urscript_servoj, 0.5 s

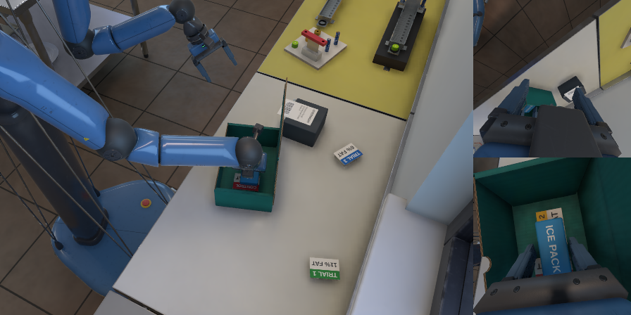R joints -12 24 58 26 -77 97, 563 -18 884, 1 44 -90, 100 -1 0, 66. L joints 17 -15 125 14 -83 101, 432 269 1001, 49 -9 -87, 79 47 40, 89. Torso joints 816. Base. Camera 613 -728 1900, -8 59 -81, 99 13 0
servoj([-0.2042, 0.4242, 1.0074, 0.4522, -1.3516, 1.6973]) # right
rq_move(76) # right
servoj([0.2963, -0.2603, 2.1805, 0.2366, -1.4515, 1.7699]) # left
rq_move(14) # left
set_torso([0.816])
set_base([0.000, 0.000, 0.0000])

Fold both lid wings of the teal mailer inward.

servoj([-0.1479, 0.3099, 1.3667, 0.4420, -1.5324, 1.3867]) # right
servoj([0.3244, -0.2212, 2.1296, 0.3813, -1.3623, 1.3177]) # left
